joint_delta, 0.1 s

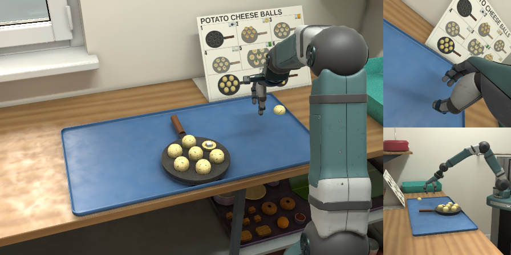R joints 53 23 100 21 0, 434 -464 102, 0 1 -100, 61 -80 -1, 44, tips 15 17 125, 24 76 125, 6 76 125. Torso joints 489. Base. Camera -2 562 775, 46 -68 -57, -83 -56 1

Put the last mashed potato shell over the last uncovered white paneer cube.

R533563412522498499t499500500i500499500m500500500 B500500500
